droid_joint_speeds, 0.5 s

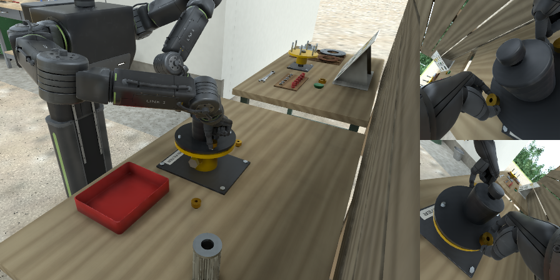R joints 91 27 -100 71 126 -60 -62, 568 -55 140, 0 -1 -100, -8 100 -1, 11, tips 12 25 104, 13 59 105, 5 38 53, -8 35 48, -18 35 43. L joints 118 9 -127 115 82 -81 148, 451 60 139, -1 -1 -100, -68 -73 1, 11, tips 13 -23 104, 13 -57 105, 6 -38 53, -8 -34 48, -18 -34 43. Torso joints 756. Base. Camera 906 -682 572, -42 75 -51, 86 51 4

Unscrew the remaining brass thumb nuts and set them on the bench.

[-0.03, -0.10, 0.05, -0.18, 0.04, -0.24, -0.31, 1.00, 0.000, 0.000, 0.000, 0.000, 0.000, 0.000, 0.000, 0.000, 0.000, -0.002, 0.002, -0.002, 0.000, 0.000, 0.000, 0.10, -0.15, -0.12, -0.11, 0.29, 0.09, 0.15, 1.00, 0.000, 0.000, 0.000, 0.000, 0.000, 0.000, 0.000, -0.001, -0.002, 0.000, -0.002, -0.002, -0.001, -0.002, -0.001, 0.000, 0.000, 0.000, 0.000]
